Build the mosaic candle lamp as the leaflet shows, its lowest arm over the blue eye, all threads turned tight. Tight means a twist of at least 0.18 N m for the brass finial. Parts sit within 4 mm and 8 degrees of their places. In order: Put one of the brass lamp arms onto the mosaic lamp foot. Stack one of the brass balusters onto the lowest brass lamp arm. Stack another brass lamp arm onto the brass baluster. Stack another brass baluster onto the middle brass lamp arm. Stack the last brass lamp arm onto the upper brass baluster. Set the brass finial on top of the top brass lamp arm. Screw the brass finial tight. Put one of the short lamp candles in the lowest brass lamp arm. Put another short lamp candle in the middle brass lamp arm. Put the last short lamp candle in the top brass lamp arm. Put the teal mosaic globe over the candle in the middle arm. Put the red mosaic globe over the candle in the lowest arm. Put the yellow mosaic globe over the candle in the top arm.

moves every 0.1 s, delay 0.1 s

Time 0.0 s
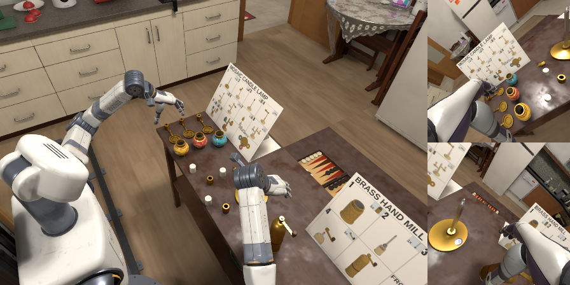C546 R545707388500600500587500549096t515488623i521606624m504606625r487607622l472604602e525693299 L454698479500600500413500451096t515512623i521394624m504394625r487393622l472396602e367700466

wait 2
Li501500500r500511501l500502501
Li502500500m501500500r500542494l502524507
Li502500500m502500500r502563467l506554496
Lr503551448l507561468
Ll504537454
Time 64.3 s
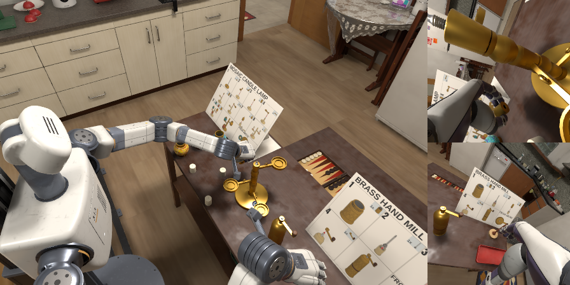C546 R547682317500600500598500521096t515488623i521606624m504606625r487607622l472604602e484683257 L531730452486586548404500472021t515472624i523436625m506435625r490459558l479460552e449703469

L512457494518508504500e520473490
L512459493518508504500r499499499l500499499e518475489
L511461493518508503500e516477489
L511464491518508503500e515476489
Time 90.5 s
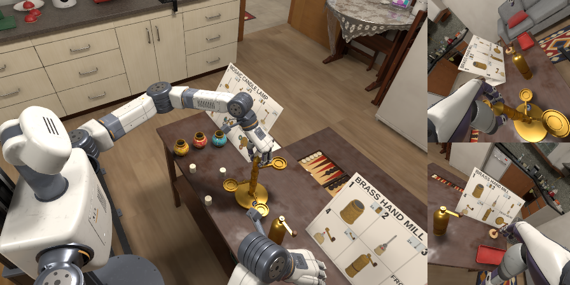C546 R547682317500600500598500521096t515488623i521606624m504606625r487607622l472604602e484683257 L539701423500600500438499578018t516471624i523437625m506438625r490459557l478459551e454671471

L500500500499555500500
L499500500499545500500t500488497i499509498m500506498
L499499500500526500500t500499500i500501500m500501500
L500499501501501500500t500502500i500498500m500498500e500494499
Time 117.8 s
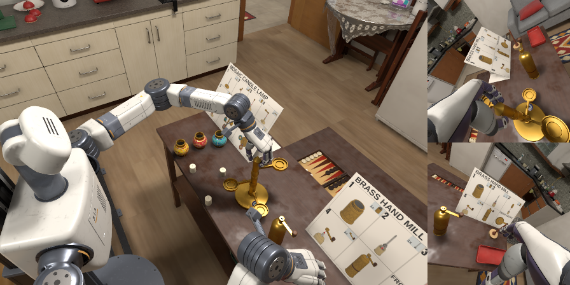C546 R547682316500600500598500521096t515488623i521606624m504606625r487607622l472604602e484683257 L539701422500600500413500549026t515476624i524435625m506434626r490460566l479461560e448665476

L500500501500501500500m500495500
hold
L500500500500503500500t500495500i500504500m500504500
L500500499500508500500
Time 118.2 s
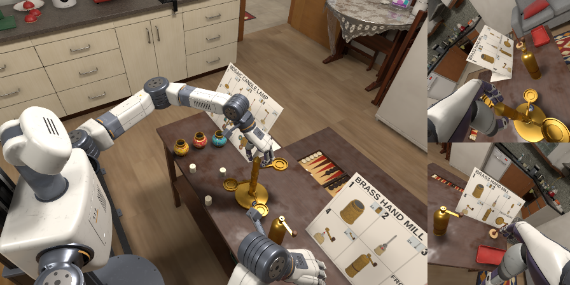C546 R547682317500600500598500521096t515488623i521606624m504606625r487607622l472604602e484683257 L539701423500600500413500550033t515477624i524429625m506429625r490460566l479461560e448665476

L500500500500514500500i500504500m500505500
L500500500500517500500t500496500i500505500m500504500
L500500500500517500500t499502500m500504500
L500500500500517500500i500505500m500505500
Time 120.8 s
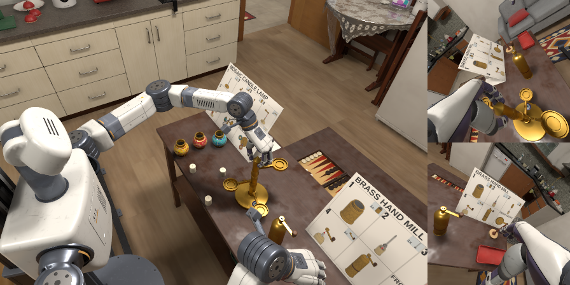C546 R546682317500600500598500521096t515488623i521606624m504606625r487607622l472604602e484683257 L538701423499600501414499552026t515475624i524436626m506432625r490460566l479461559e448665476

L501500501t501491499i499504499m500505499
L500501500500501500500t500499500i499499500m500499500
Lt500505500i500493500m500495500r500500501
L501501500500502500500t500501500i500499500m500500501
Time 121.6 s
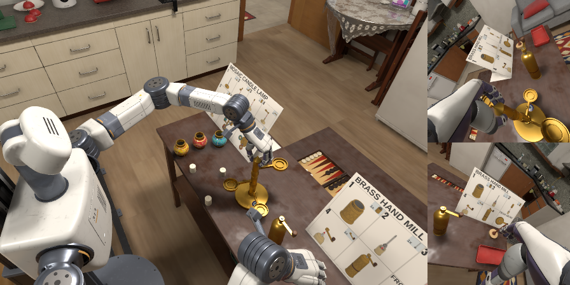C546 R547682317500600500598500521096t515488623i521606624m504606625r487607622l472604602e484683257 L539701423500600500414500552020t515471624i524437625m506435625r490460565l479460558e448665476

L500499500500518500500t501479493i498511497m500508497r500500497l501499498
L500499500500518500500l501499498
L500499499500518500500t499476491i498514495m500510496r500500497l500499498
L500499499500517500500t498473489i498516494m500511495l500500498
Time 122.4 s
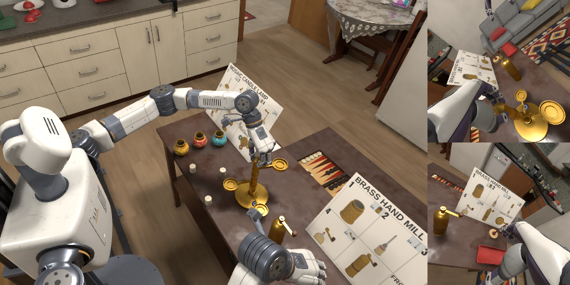C546 R547682317500600500598500521096t515488623i521606624m504606625r487607622l472604602e484683257 L539701423500600500450500587016t521469624i524437625m505438624r490459558l478459552e455670469

L499499499500514500500
hold
Lt492472488r500498499
hold
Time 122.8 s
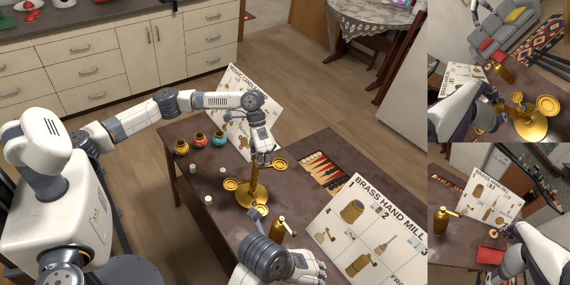C546 R547682317500600500598500521096t515488623i521606624m504606625r487607622l472604602e484683257 L539701423500600500463500593016t521469624i524437625m505438624r490457556l478458551e457670467

Lt491472488m501510496
Lt496482494i498511497m501507498
Lt498496499i500503499m500502499r500501500
Lt500501500i500498500m500499500
Lt500503500i500496500m499497500
Lt499506500i500492500m500493500r500500501l500500501
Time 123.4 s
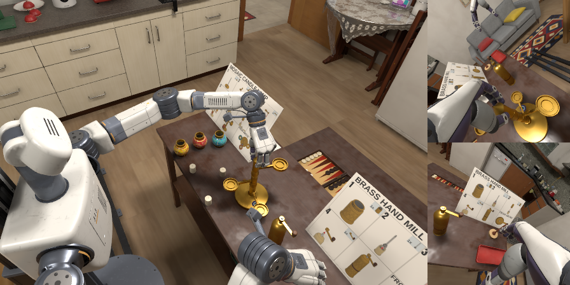C546 R547682317500600500598500521096t515488623i521606624m504606625r487607622l472604602e484683257 L539701423500600500464500593020t521471624i524436625m505436625r490458556l478458551e457670467

Lt496511500i500490500m501488500r500500503l500500503
Lt495509500m501492500r500501503l500501503
Lt496505500r500502506l501502505
Lt497501500i500499500r500501504l500501503
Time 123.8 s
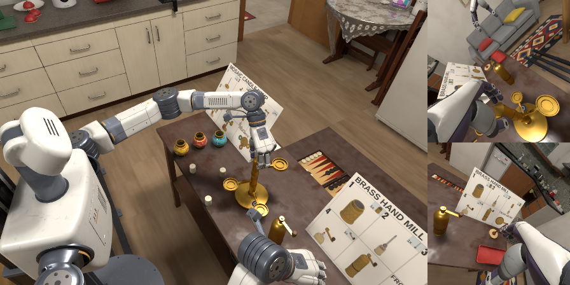C546 R547682317500600500598500521096t515488623i521606624m504606625r487607622l472604602e484683257 L539701423500600500464500593040t517481624i524426625m505426625r490458559l478459554e457670467

Lm501500501r500500504l500500503
Lr499500503l500500502
hold
L500497500r500500502
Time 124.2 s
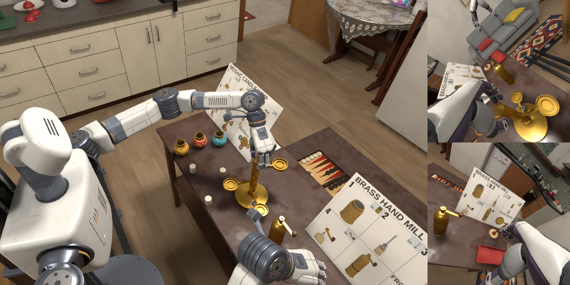C546 R547682317500600500598500521096t515488623i521606624m504606625r487607622l472604602e484683257 L539701423500600500464500593041t515481624i524425625m506425626r490459564l478460558e457670467

L500488500r500500502l501500501
L500478500
L499472501500498500500
L498471502500496500500l500501501e496482501
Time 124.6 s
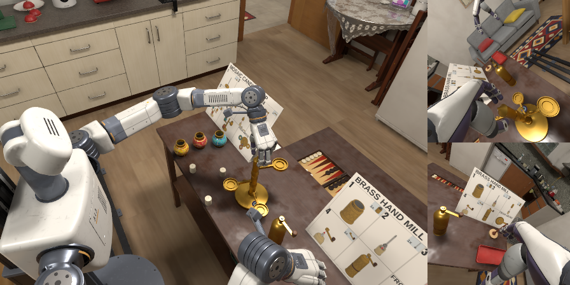C546 R547682317500600500598500521096t515488623i521606624m504606625r487607622l472604602e484683257 L539695423500600500464500593041t515481624i524425625m506426626r490459566l479460559e457668466

L495472506500491500500
L492475509500487500500
L488483514500483500500
L485491517500481500500
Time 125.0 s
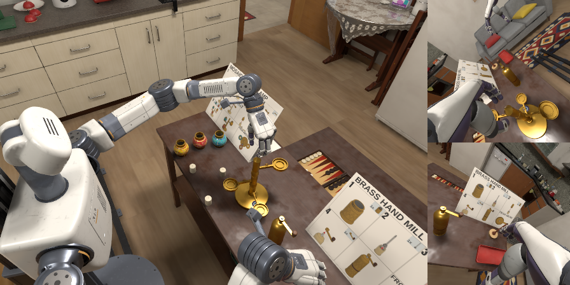C546 R547682316500600500598500521096t515488623i521606624m504606625r487607622l472604602e484683257 L536685425500600500452500587040t515481624i524425625m506425626r490459566l478461560e455662468

L481505520500480500500
L479516522500480500500
L477527524500480500500
L475536525500480500500
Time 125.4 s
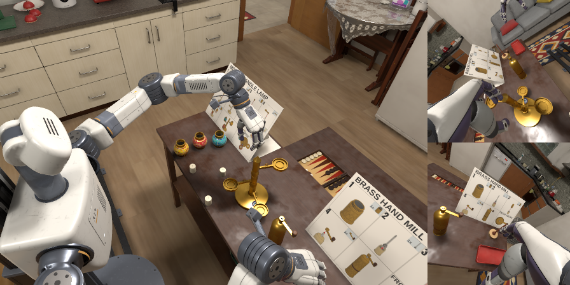C546 R547682317500600500598500521096t515488623i521606624m504606625r487607622l472604602e484683257 L528689434500600500427500569040t515481624i524425625m506426626r490459566l478461560e440664482

L475543525500480500500e459512527
L475548524500481500500
L477551522500483500500
L479553519500485500500
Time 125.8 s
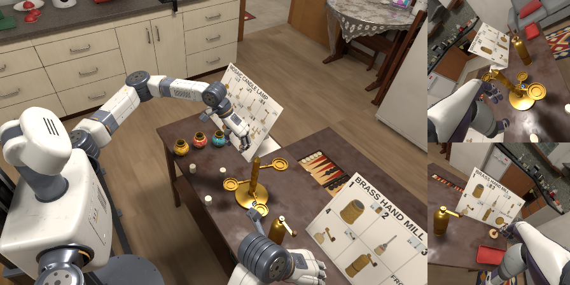C546 R547682317500600500598500521096t515488623i521606624m504606625r487607622l472604602e484683257 L519705443500600500413500550040t515481624i524425625m506426626r490459566l478461560e428668490

L480554518500486500500
L482553516500488500500
L484551513500490501500
L488546510500493500500e489510503
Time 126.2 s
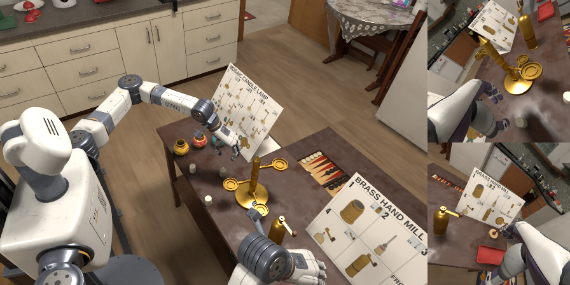C546 R547682317500600500598500521096t515488623i521606624m504606625r487607622l472604602e484683257 L512726450500600500406500533040t515481624i524425625m506426626r490459566l478461560e417675495

L493538506500495500500
L497528503
L499516500
L500505500
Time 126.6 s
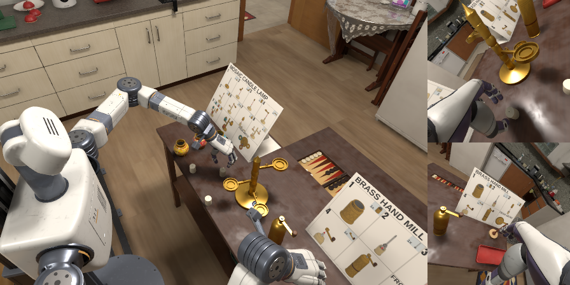C546 R547682317500600500598500521096t515488623i521606624m504606625r487607622l472604602e484683257 L509740452499600500404499528040t515481624i524425625m506426626r490459566l478461560e414679496

L500500500
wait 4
L501499501
hold
hold
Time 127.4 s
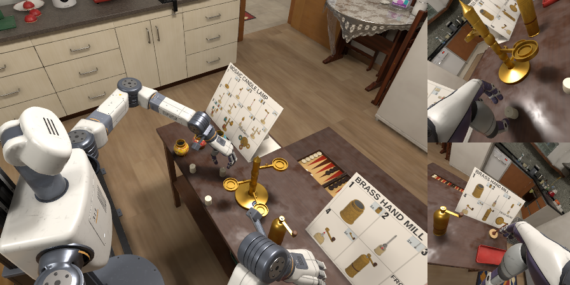C546 R547682317500600500598500521096t515488623i521606624m504606625r487607622l472604602e484683257 L509740452499600500404499528040t515481624i524425625m506426626r490459566l478461560e414679496

hold
L500509499
L500519499
L500525499500499500500
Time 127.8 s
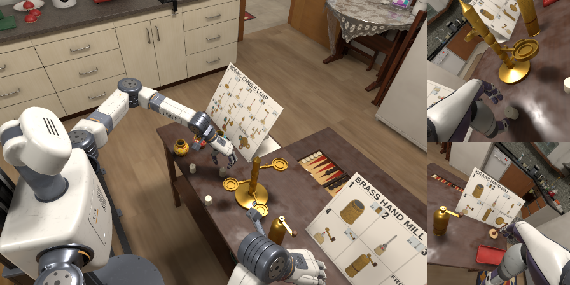C546 R547682316500600500598500521096t515488623i521606624m504606625r487607622l472604602e484683257 L509743452499600500404499528040t515481624i524425625m506426626r490459566l478461560e414680496

L500524499t500496500i500505500m500506500
L500522500
L500519500t500496500i500505500m500506500
L500511500t500497500i500505500m500506500
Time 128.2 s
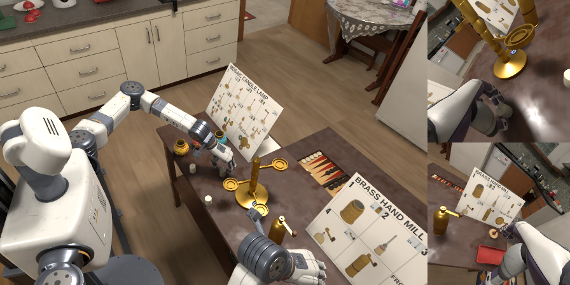C546 R547682317500600500598500521096t515488623i521606624m504606625r487607622l472604602e484683257 L510751452500600500404499527032t515478624i524430625m506431626r490459566l478461560e415683496

Lt500497500i500505500m500506500
Lt500497500i500505500m500506500
Lt499497500i500505500m500506499
L500500500t499501500i500505500m500501499
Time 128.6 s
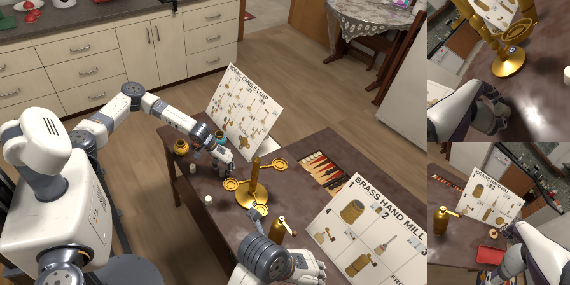C546 R547682317500600500598500521096t515488623i521606624m504606625r487607622l472604602e484683257 L509753452500600500404500527024t515475624i524436626m506437626r490459566l478461560e415684495

Li500506500
Lt500495499i500502499m500503499
Lt501485497i499504498m500507498r500500497l501499498
Lt502483497i499504498
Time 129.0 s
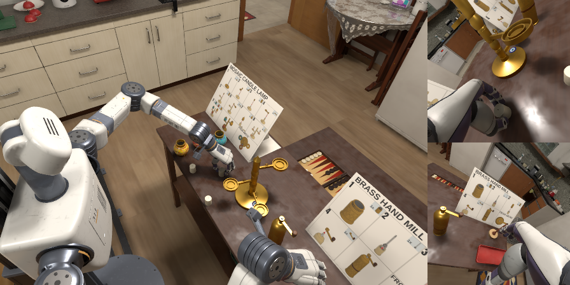C546 R547682317500600500598500521096t515488623i521606624m504606625r487607622l472604602e484683257 L510753452500600500404500527022t515475624i524438625m507439625r490459566l479461559e415684495

L500494500t502482496i498507498m499508497r500500497l501500497
L499484499r500500497l501500497
L498469496i499508497m499510496r500500497
L497456492t501483495i499509497r500500497l500500498e497484502
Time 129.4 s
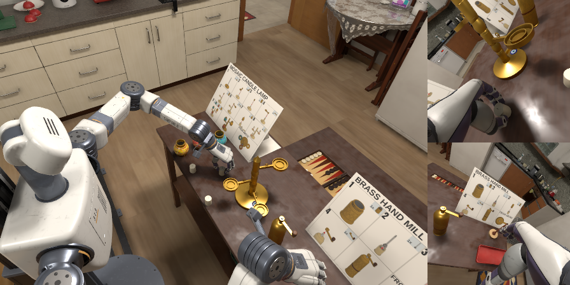C546 R547682317500600500598500521096t515488623i521606624m504606625r487607622l472604602e484683257 L509747451500600500404500527021t515474624i523438625m506438625r490460562l479460556e414682496

L496447487r500500497l500500498e498480502
L496444483t501482495l500500498
L497445476r500499497l500499498
L498447471t502479494i498510497m500511495l500499498
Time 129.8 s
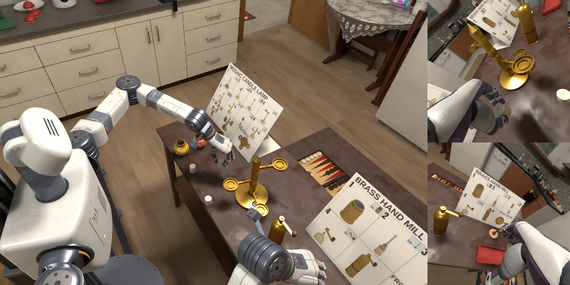C546 R547682316500600500598500521096t515488623i521606624m504606625r487607622l472604602e484683257 L508729446500600500404500527020t515474624i524438625m506439625r490460559l479460554e414676496

L500452463t502477493i498511497m500512495r500499498
L503459456501500500500r500499498l500499499
L506470449i498511496l500499499
L509482445r500499499e542485479
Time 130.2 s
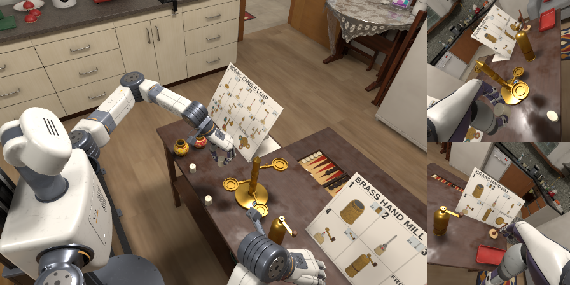C546 R547682317500600500598500521096t515488623i521606624m504606625r487607622l472604602e484683257 L508710428500600501404500527020t515474624i524439626m506439625r490458556l478459551e425669492

L515495445e545489475
L523506450e546495471
L531518457e544503469
L539526465
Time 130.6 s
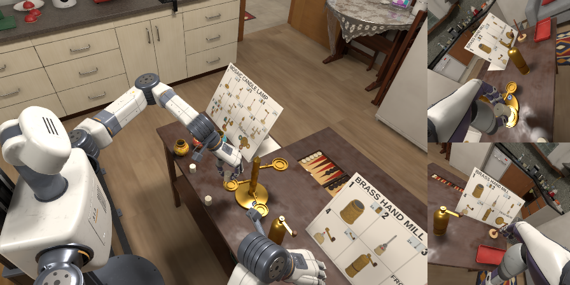C546 R546682316500600500598500521096t515488623i521606624m504606625r487607622l472604602e484683257 L516711408500600501404499527020t515474624i524439625m506439625r490458556l478458551e443667481

L543533475500500500500
L545537484
L544539491
L544539495
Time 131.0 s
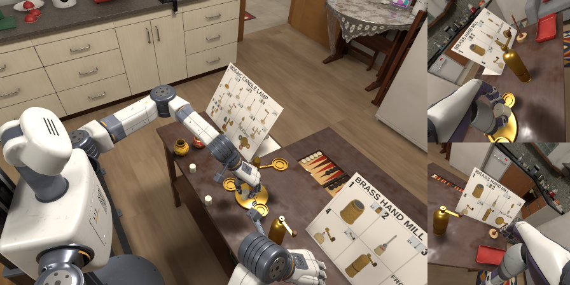C546 R547682317500600500598500521096t515488623i521606624m504606625r487607622l472604602e484683257 L533724400499600501404498527020t515474624i524439625m506439625r490458556l478458551e455674469

L538537499e518517477
L526533501
L514523502
L505512502
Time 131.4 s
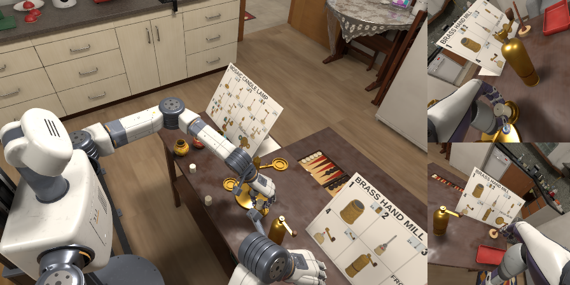C546 R547682316500600500598500521096t515488623i521606624m504606625r487607622l472604602e484684257 L544737399499600501404498527020t515474624i524439625m506439625r490458556l478458551e461680462

L501502501
hold
hold
Re498498498 L502504500501500500500
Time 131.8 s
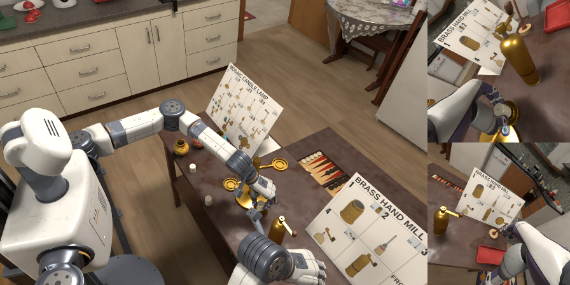C546 R547682317500600500598500521096t515488623i521606624m504606625r487607622l472604602e484684257 L545738399499600501404499527020t515474624i524439625m506439625r490458556l478458551e461680462

L503508500502500501500
L502510500
L501509500501500500500
L500507500
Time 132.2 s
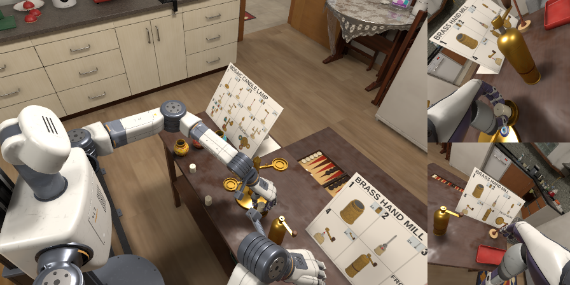C546 R546682316500600500598500521096t515488623i521606624m504606625r487607622l472604602e483683257 L545741400498600503404498527020t515474624i524439625m506439625r490458556l478458551e462680460

L500506500
L499505500
L500502500t501477492i498509497m499512494r499499500
hold
